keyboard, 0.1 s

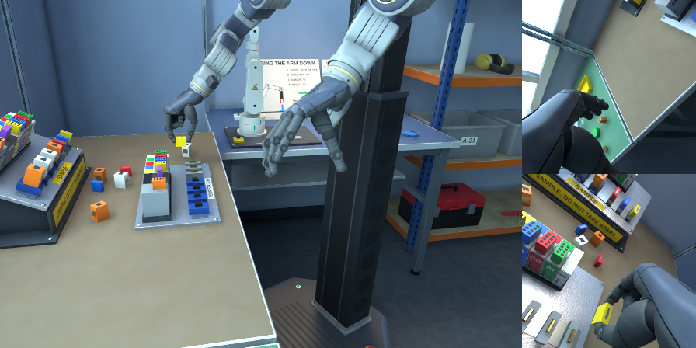R -212 349 1022, -1 100 0, -99 -1 -16, 12, tips 15 27 124, 15 63 125, 7 45 63, -10 42 56, -22 42 51. L 79 241 578, 8 92 -38, 98 0 19, 96, tips 15 12 123, 21 -106 124, 4 -106 125, -13 -107 122, -28 -104 102. Base. Camera 1244, 1 40 91, 100 -3 0

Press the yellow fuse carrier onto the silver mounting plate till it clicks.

R> d9 f7 s2 q1 x12
